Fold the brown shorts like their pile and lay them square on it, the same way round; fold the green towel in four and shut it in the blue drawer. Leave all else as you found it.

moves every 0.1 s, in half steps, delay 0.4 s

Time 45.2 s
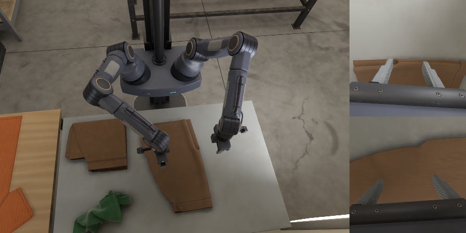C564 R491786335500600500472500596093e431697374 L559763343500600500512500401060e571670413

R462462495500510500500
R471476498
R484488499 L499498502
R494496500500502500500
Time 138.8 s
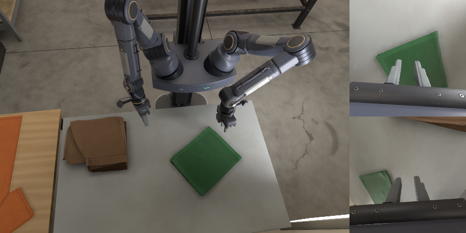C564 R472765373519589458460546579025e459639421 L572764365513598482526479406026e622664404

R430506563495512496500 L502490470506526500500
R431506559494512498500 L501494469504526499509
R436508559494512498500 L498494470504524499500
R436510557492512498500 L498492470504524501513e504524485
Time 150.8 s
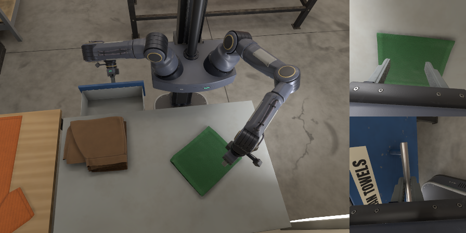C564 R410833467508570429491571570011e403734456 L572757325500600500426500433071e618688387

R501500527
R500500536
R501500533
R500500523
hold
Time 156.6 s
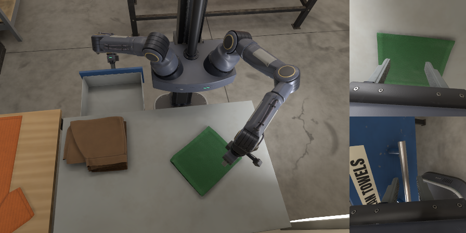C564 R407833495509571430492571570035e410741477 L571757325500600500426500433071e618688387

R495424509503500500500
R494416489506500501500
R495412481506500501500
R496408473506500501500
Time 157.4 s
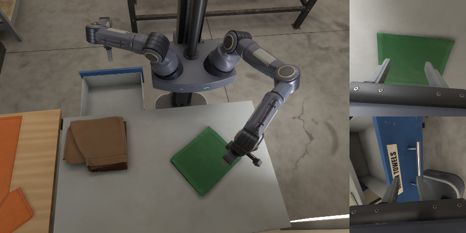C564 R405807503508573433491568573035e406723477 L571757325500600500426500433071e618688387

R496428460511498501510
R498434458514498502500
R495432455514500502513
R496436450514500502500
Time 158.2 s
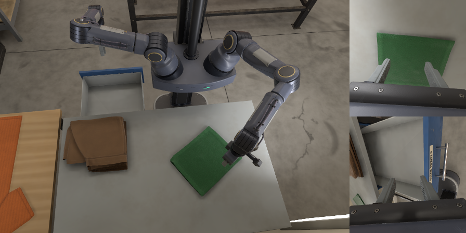C564 R403775487506583445490555583049e403693449 L571757325500600500426500433071e618688387

R496446431516500500505
R497446428514498502500
R495446423514498502504e581450418
R494450418514500502500e582466414
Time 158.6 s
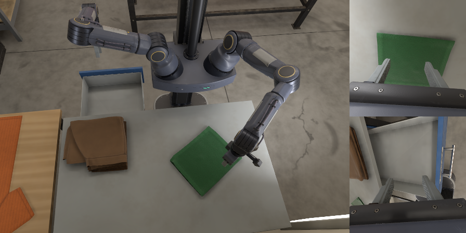C564 R401762474505589455490546588058e411678431 L571757325500600500426500433071e618688387

R494456418514500502500e581480418
R496466431511500501500e567490434
R499476447508498501500e550500450
R500486474
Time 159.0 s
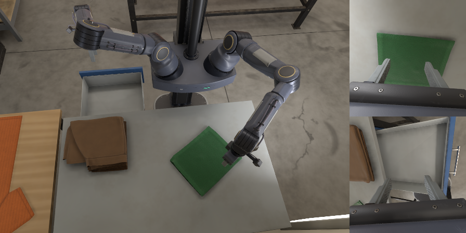C564 R400750459504594465489535593067e426665413 L572757325500600500426500433071e618688387

R501494492500500500503
hold
R501500502
hold
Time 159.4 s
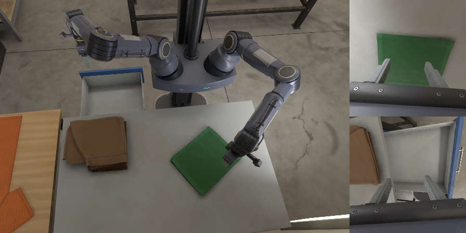C564 R399743444503597474489526596067e440662399 L572757325500600500426500433071e618687387

hold
hold
hold
hold
hold
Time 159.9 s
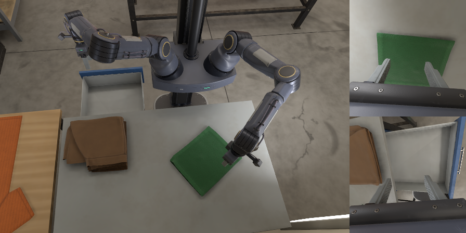C564 R399742443503597475489526596067e442662398 L572757325500600500426500433071e618687387

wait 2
R498500501498502501500
R494502499497506505500
R489502496496512508500e508488507
R483504495494518512500e514480512
R479504493493524513500e514476514
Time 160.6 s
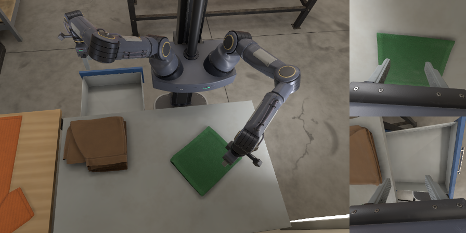C564 R399742443503597474489526596070e442662398 L572757325500600500426500433071e618688387

R475506491490528516500e514474517
R471506490487534516500e517470522
R471506490484542515500e520468525
R473504491483550514500e522466528
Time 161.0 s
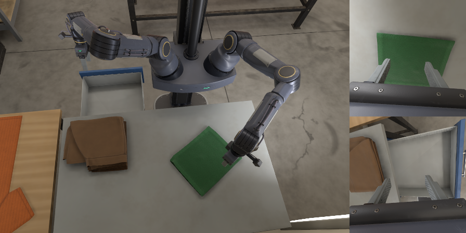C564 R396744441494596471497529596070e443660400 L572758325500600500426500433071e618688387

R473506491480556513500e523462535
R475508491476562511500e524462540
R481510492472568507500e525460547
R491514489469572499500e524462550
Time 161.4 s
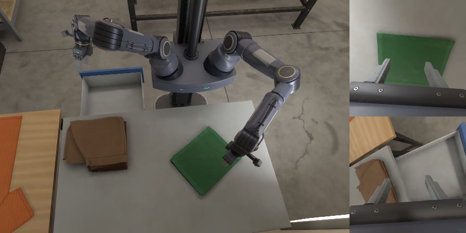C564 R390745439475591466519539590070e446654405 L572757325500600500426500433071e618688387

R501520482464576493500e522464554
R513524464462576487500e522468557
R524528440458574480500e522470559
R536526407455568472500e518476558
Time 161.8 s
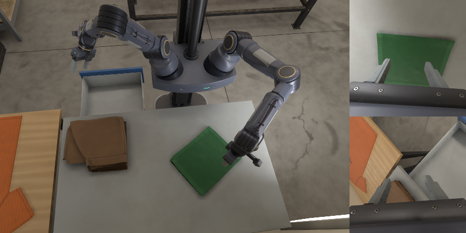C564 R385747436454582467554555564070e450646413 L572757325500600500426500433071e618688387

R551520375453558466500e512482554
R565506354456544464500e509486544
R581496341462532461500e506490536
R598486340469520461500
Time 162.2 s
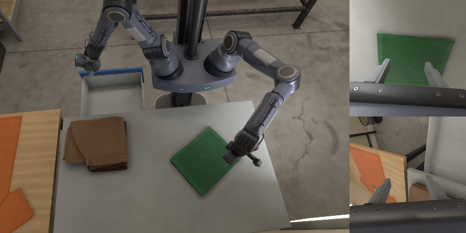C564 R388753426446579471581558507070e455639426 L572757325500600500426500433071e618688387

R612482355479510463500
R625482368489498467500
R636484382500486474500
R635490400512474483500
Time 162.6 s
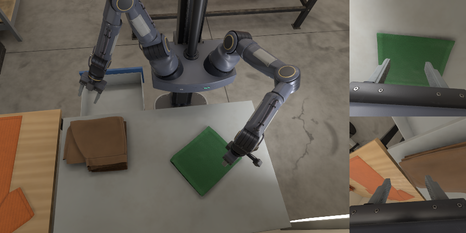C564 R403754394459583462590530468070e457636435 L572757325500600500426500433071e618688387

R633496417518466491500e508506458
R630502432522460498500e509510450
R630506442522456503500e512514442
R632508454522456505500e514516438
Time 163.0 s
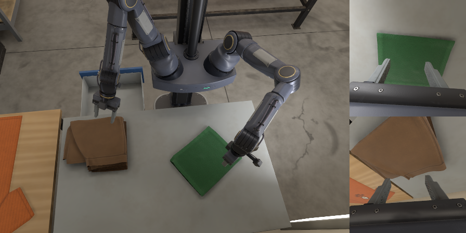C564 R429751367479588457595508469070e458636435 L572757325500600500426500433071e618688387

R629508466521460504500e514518440
R629506476520460502500e514520440
R627504486520462502500e514522443
R620500494517466502500e515522448
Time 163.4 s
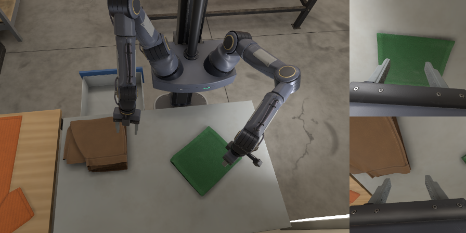C564 R457752352490594468599510499070e461637424 L572757325500600500426500433071e618688387

R618498501516468500500e514524450
R613494507513470500500e514524453
R604492512513472500500e514524456
R592490516512476498500e512524460
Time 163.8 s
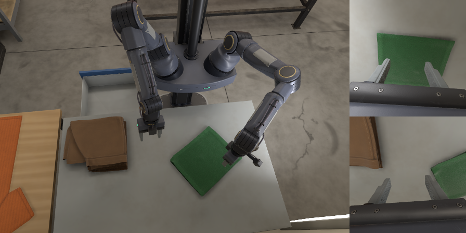C564 R484754347494598481595511528070e464641412 L572757325500600500426500433071e618687387

R583488518512478498500e511524463
R575488520509480498500e511522468
R565486520507482499500e510520471
R557486521506484498500e509518475
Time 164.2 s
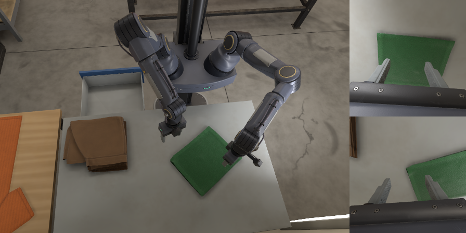C564 R507752349497599490587508549070e467646403 L572757325500600500426500433071e618687387

R546486517506488498500e508516478
R537490514506490498500e505516481
R530490512504492499500e505512483
R519494511e504508489
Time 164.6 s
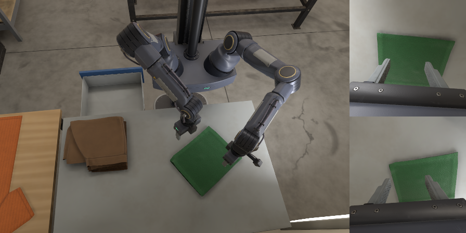C564 R522750352498600496579504561070e470650397 L572757325500600500426500433071e618687387

R513494507502498499500
hold
hold
hold
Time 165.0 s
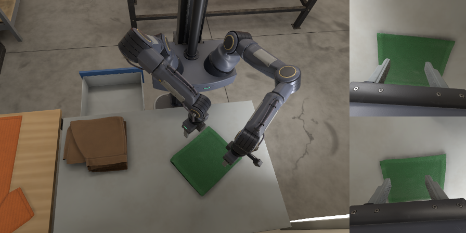C564 R529748355499600500575501566070e471653393 L572757325500600500426500433071e618687387

hold
hold
R497500502
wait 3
E504500
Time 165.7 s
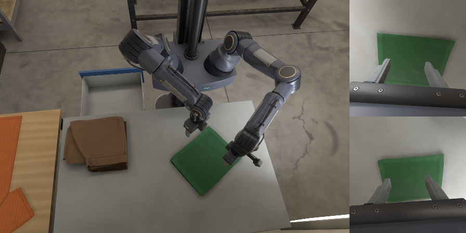C564 R531747355500600500575500567070e471653392 L572757325500600500426500433071e618687387

E523500
E554500
E589500
E616500
E626500
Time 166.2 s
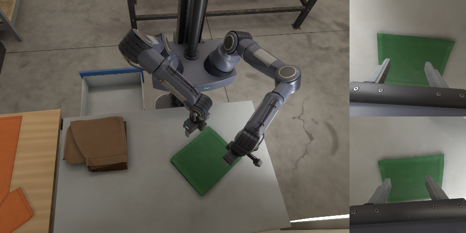C564 R530748356500600500575500567070e471653393 L572757325500600500426500433071e618687387

E619500
E596500
E560500
hold
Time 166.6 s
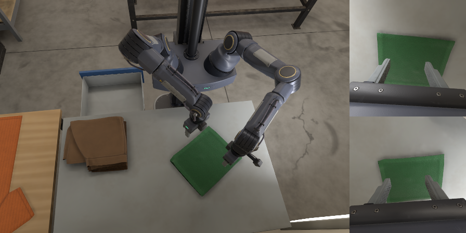C564 R530748356500600500575500567070e471653393 L572757325500600500426500433071e618687387

hold
hold
hold
hold
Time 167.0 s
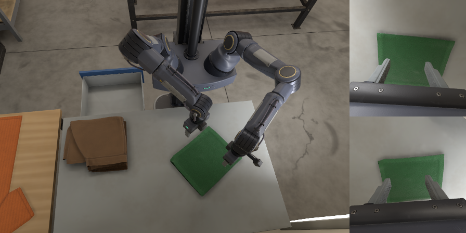C564 R530748356500600500575500567070e471653393 L572757325500600500426500433071e618687387

hold
R504510500 L496508500
R508522499500500500497 L492518497500500500497
R512536497 L489530493
R515546496 L487536490
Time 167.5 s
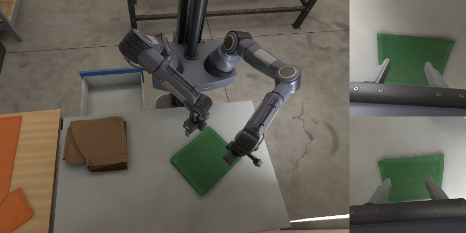C564 R530748356500600500575500567070e471653393 L572757325500600500426500433071e618687387

R515552494498500500500 L485540490498502500500
R515552496 L485540490
R513552495 L487542492
R511552495 L489542495500500500497
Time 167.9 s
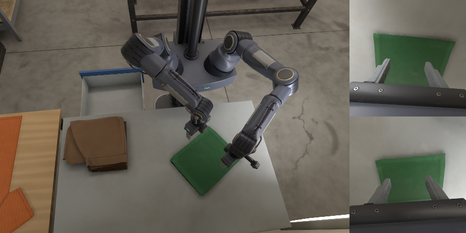C564 R532753355500600501575500566068e473655390 L570762324500600501426500433071e617690386

R509554495 L490542497
R510554497500500500497 L492542497e491536489
R508552497 L494542499
R508552499e515536476 L496544502500502500500
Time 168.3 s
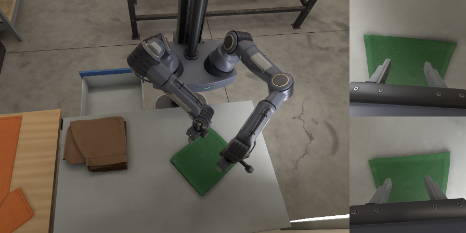C564 R535765353500600500575500567067e478660384 L567771321500600500425500434065e614695383

R504552498e513538475 L496542504
R502554498 L496542504
R502554496 L498544504
R504554498 L500544504
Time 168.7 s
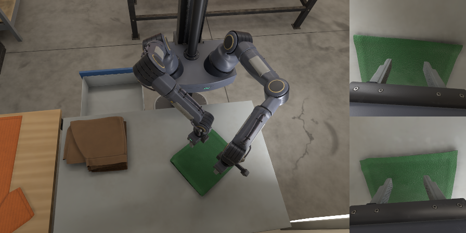C564 R537777352500600500575500567064e482667379 L566781321500600500425500434065e612701381

R502552500 L500544504
R500552502 L500542504
R500542500 L498534502
R500530502 L498524502
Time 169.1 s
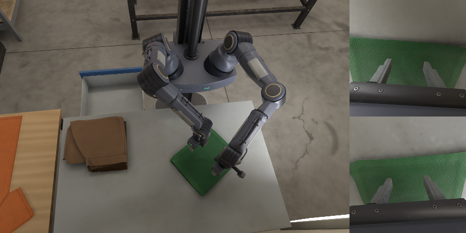C564 R538788351500600500575500567064e486674374 L565790321500600500425500434065e611706380

R500514502 L500512502500500500497
hold
hold
L500508502500500500496
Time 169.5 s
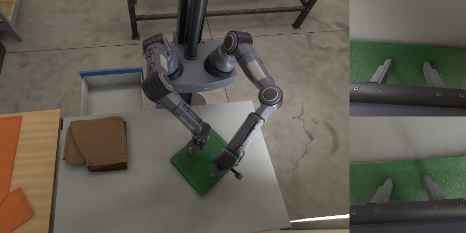C564 R538798351500600500575500567064e489681371 L565798321500600500425500434065e610711379

L500508502500500500490
L500508502500500500503
hold
hold
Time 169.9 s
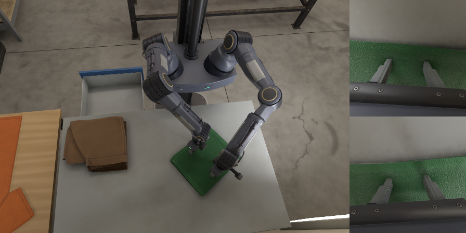C564 R538799351500600500575500567064e490682371 L565799321500600500425500434061e609711379

hold
R498508502500502500493 L502508504500500500490
L502506504500500500490
R500508502500500500493 L502508504500500500490
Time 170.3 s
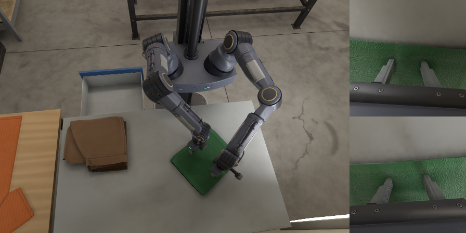C564 R538799351500600500575500567064e490682371 L565799321500600500425500434056e609711379

L502508504500500498490
L502506504500500498490
hold
hold
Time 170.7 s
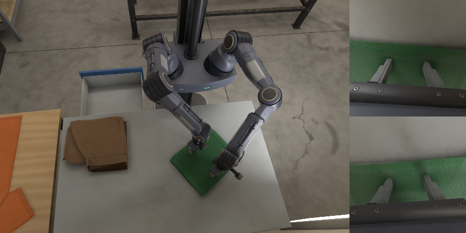C564 R538799351500600500575500566058e490682371 L565799321499600500425499434064e609711379

hold
hold
hold
R498508504500500500494 L500508504502500500494
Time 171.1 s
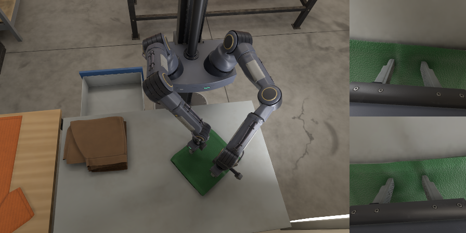C564 R538799351500600500575500566057e490682371 L565799321500600499425500434049e609711379

hold
R498508502500500500494
hold
hold
hold
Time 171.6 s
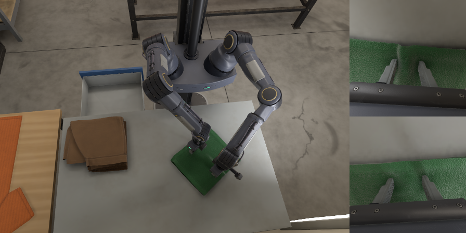C564 R538799351500600500575500566057e490682371 L565799321500600500425500434044e609711379

R498508504500500500493 L502508504500500500495
hold
hold
R498508504500500500504
hold
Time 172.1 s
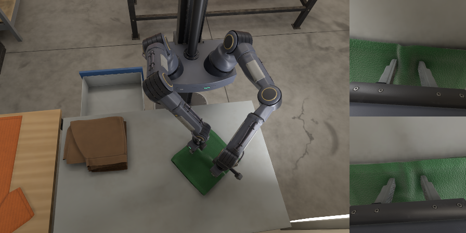C564 R538799351500600500575500566052e490682371 L565799321500600500425500434044e609711379

hold
R498508504502500500493 L500508504500500500494
hold
hold
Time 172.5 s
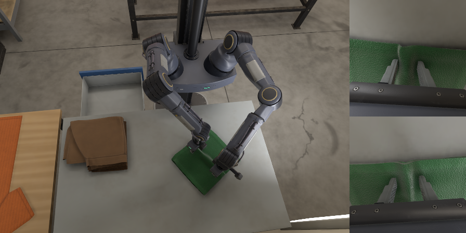C564 R538799351500600499575500566046e490681371 L565799321500600500425500434039e609711379

hold
R498508504500500502494 L502508504502500500495
hold
hold
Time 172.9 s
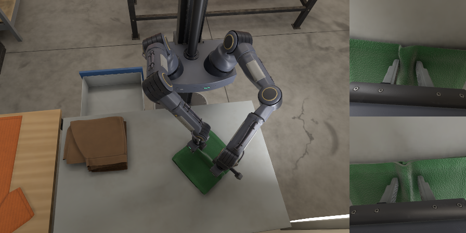C564 R538799351501600500575500566040e490682371 L565799321500600499425499434034e609711379

hold
R498508504502500500494 L502508504500500498494
hold
R498508504500500500500
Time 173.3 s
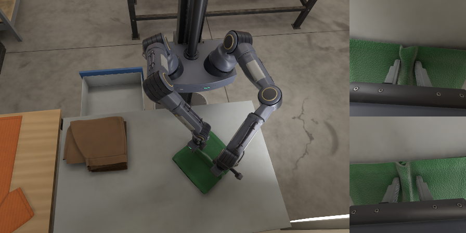C564 R538799351500600499575501566034e490681371 L565799321499600500425499434030e609711379

hold
R498508504500500500493 L502508504502500500494
hold
hold
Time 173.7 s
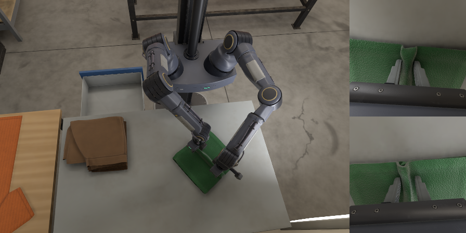C564 R538799351500600500575500566029e490682371 L565799321500600499425500434025e609711379

hold
R498508504502500500493 L502508504500500498494
hold
hold
hold
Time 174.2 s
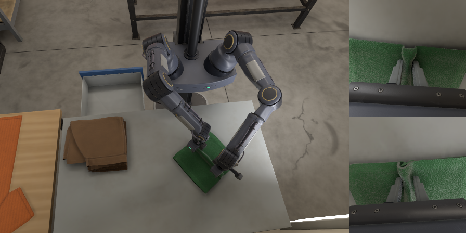C564 R539799351500600499575500566023e490681371 L565799321499600500425499434020e609711379

R498508504500500500493 L502508504502502500495
hold
L502508504500500500500
hold
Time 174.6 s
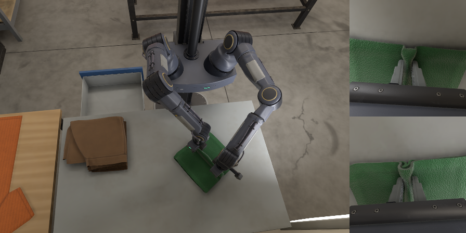C564 R539798351500600499575500566017e490682371 L565799321500600500425500434015e609711379

R496508504502500500495 L502508504500500498494
hold
R498508504502500502495 L502508504502500498495
R498508504500500502495 L501508506502500500495
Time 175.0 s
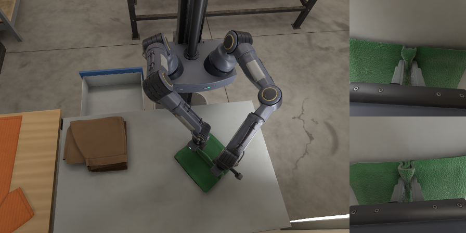C564 R539798351501600499575500566012e490681371 L565799321499600499425499434013e609711379

R498508504500500500495 L501508506500500500495
R498508504500500500495
R498508504502500500495 L502508504
hold
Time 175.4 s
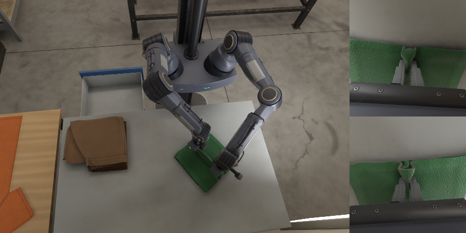C564 R539798351500600499575500566009e490682371 L565799321500600500425500434011e609711379

hold
hold
hold
hold
